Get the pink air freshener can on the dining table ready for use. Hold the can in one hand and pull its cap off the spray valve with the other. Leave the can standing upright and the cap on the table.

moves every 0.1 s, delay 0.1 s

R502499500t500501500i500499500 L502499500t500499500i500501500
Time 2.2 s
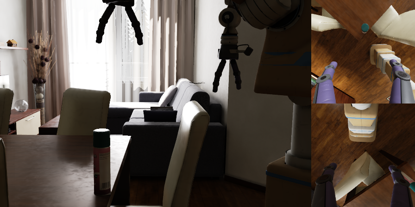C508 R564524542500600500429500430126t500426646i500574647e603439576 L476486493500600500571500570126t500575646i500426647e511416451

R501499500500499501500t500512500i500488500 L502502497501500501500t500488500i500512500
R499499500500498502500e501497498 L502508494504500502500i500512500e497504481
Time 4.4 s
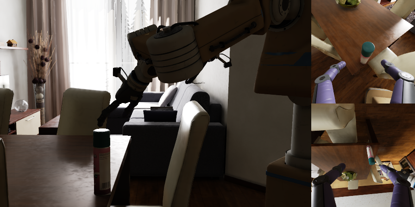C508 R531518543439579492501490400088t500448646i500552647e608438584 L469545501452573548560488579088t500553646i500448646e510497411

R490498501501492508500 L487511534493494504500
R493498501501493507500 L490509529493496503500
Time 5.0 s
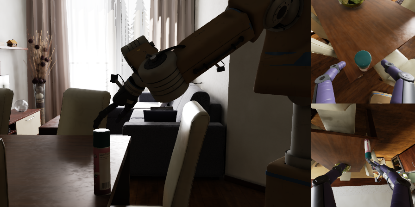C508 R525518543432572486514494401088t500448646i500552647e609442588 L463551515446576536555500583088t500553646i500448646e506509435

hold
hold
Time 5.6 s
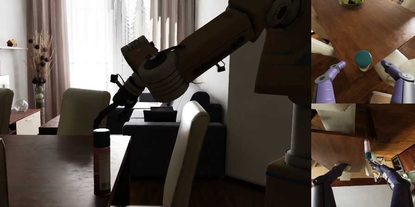C508 R526518543432572486514494401088t500448646i500552647e609442588 L463551515445576536555500584088t500553646i500448646e506509436

L502497500
hold
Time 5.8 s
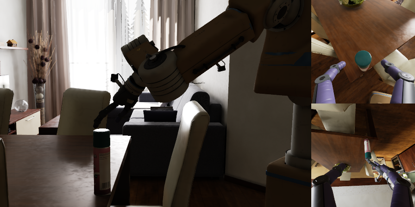C508 R526518543432572486514494401088t500448646i500552647e609442589 L463551515445576536555500584088t500553646i500448646e506509436

hold
L500502501t500496500i500504500
L499507502t500490500i500513500
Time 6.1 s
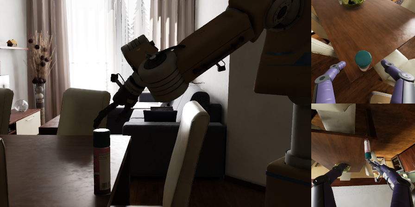C508 R526518543432572486514494401088t500448646i500552647e609442589 L463551515445576536555500584088t500553646i500448646e506509436

L496514504t500493500i500508500e499497496
L494519505t500484499i500523498e497494496
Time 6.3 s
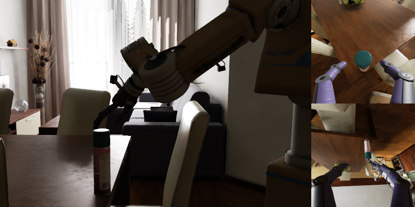C508 R526518543432572486514494401088t500448646i500552647e609442589 L463553515446576536555500584080t500549646i500453646e506509436

L493520504t500501500i500499500e497495498
L495520504t500503500i500498500e498496500
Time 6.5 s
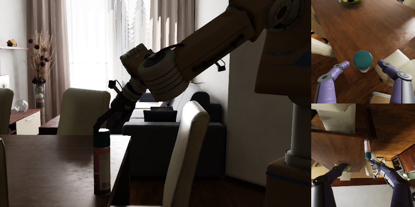C508 R526518543432572486514494401088t500448646i500552647e609442589 L461557516446576535555500584065t500542646i500461646e506508435

L496515503t500503500e498497501
R502499500 L498509501e498498501
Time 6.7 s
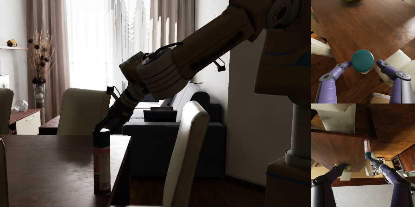C508 R526518543432572486514494401088t500448646i500552647e609442589 L459563518446576535555500584068t500544646i500460646e505507435

L500503500
L501499500
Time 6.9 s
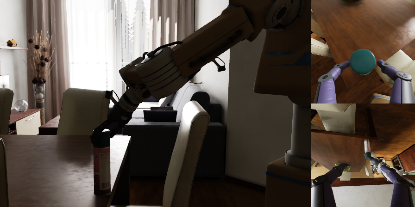C508 R526518543432572486514494401088t500448646i500552647e609442589 L458565518446576536555500584067t500543646i500459646e505507435

hold
Lt500495500i500505500
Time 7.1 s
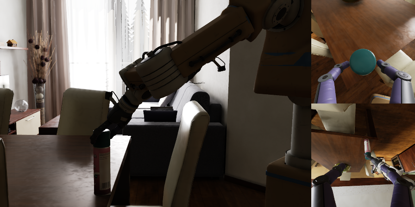C508 R526518543432572486514494401088t500448646i500552647e609442589 L458565518445576536555500584067t500542646i500459646e505507435

hold
Lt500495500i500505500
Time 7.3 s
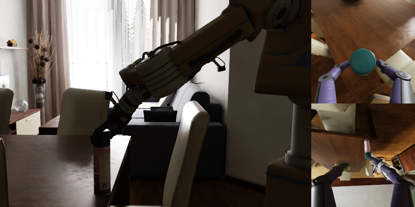C508 R526518543432572486514494401088t500448646i500552647e609442589 L458565518445576536555500584062t500540646i500461646e505507435

Lt500495500i500505500
Lt500495500i500505500
Lt500499500i500500501
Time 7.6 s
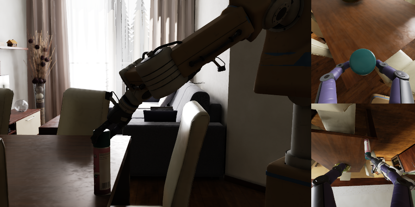C508 R526518543432572486514494401088t500448646i500552647e609442589 L458565518445576536555500584054t500535646i500465646e505507435

Lt500488497i500518496
Lt500475492i500537487
Lt500465487i500549477
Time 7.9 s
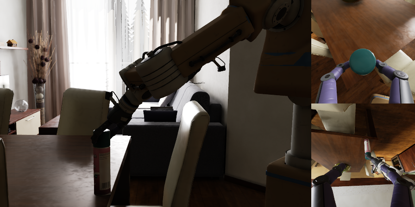C508 R526518543432572486514494401088t500448646i500552647e609442589 L458565518445576536555500584052t500534646i500466646e505507435

hold
Lt500465487i500549477
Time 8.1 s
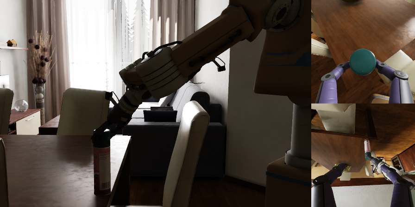C508 R526518543432572486514494401088t500448646i500552647e609442589 L458565518445576536555500584050t500533645i500467646e505507435

hold
hold
R500500500500498501500 L502491500e496494503
